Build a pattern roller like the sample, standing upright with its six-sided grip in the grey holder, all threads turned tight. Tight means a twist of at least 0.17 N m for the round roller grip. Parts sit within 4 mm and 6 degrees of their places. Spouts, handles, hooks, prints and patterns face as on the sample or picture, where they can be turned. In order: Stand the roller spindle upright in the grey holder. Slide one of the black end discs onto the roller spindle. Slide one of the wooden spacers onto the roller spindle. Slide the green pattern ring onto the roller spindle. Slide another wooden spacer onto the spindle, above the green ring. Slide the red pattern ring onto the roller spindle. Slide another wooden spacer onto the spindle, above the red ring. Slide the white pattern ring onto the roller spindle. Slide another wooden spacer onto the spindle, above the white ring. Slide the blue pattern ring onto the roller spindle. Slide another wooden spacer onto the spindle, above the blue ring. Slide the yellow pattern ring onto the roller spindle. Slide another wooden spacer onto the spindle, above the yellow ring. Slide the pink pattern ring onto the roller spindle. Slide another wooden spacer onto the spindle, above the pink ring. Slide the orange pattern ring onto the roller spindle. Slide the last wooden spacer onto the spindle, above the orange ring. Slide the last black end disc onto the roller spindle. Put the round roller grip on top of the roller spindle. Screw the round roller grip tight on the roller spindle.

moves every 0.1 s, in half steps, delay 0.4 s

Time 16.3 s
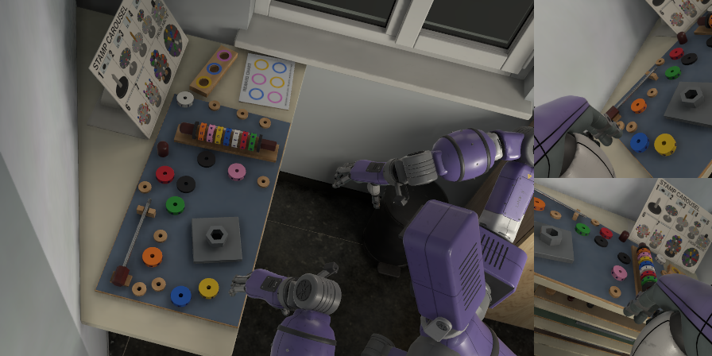C558 R594837454500600500413500550096t515488623i521606624m504606625r487607622e689784462 L532823376500600500586500450096t515512623i521394624m504394625r487393622e543804295

hold
B502498502
B506494506
B512488511
B518482517
B525477522
B530473527
B534468531
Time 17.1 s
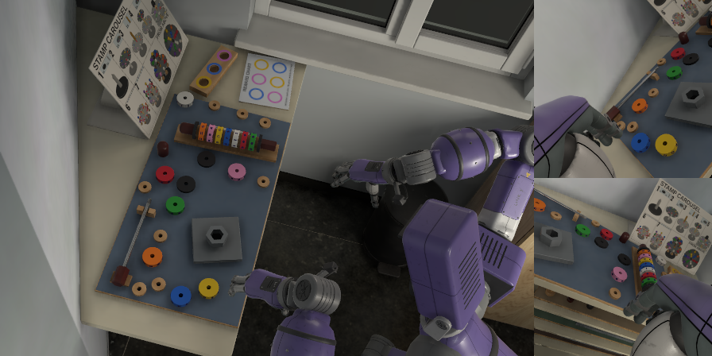C558 R592837456500600500413500549096t515488623i521606624m504606625r487607622e686784465 L531823377500600500587500451096t515512623i521394624m504394625r487393622e543804296

B537465534
B538464535
B539464535
B540464536
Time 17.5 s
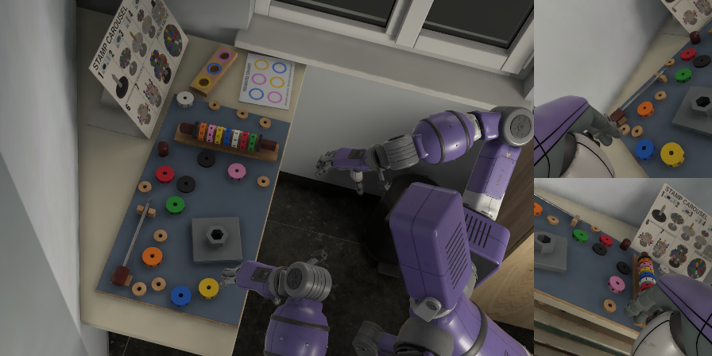C558 R580837466500600500409500542096t515488623i521606624m504606625r487607622e673784482 L524823382500600500590500457096t515512623i521394624m504394625r487393622e542804303

B538465535
B536467533
B531470529
B528474526
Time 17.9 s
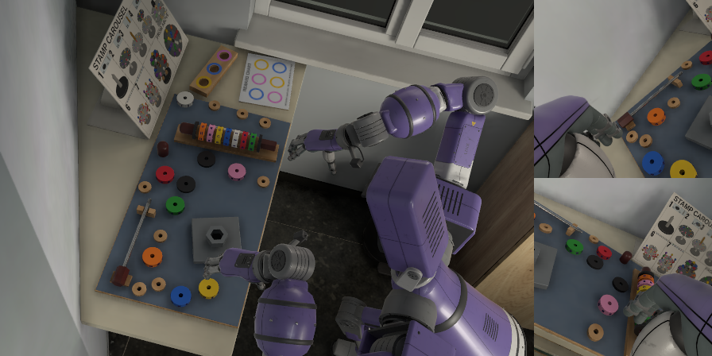C558 R562837478500600500406500533096t515488623i521606624m504606625r487607622e653784504 L515823390500600500594500467096t515512623i521394624m504394625r487393622e541804312

B523478521
B517484515
B510490509
hold
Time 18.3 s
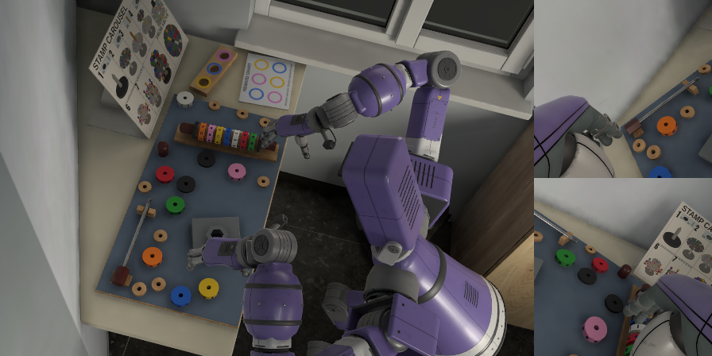C558 R545837487500600500403500525096t515488623i521606624m504606625r487607622e634784520 L507823395500600500597500475096t515512623i521394624m504394625r487393622e539804319

hold
B500500500
Rm500498500
Ri498500500m500481499r500489501
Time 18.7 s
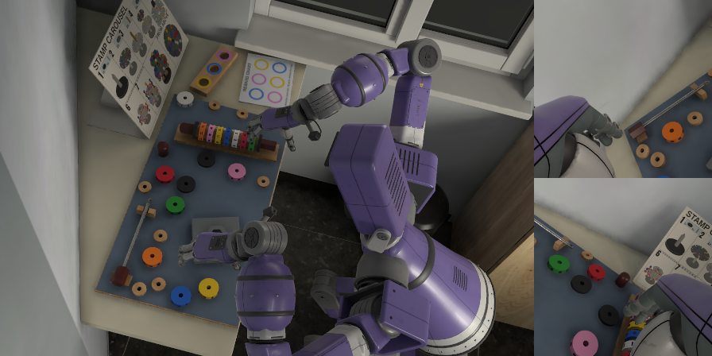C558 R539837490500600500402500522096t515488623i521606624m504606625r487607622e627784526 L503823397500600500598500478096t515512623i521394624m504394625r487393622e538804322

Ri496500500m500456485r500458494
Ri495500500m502445462r502437467
Rm502459456r503449447
Ri498500500m502482469r502478457
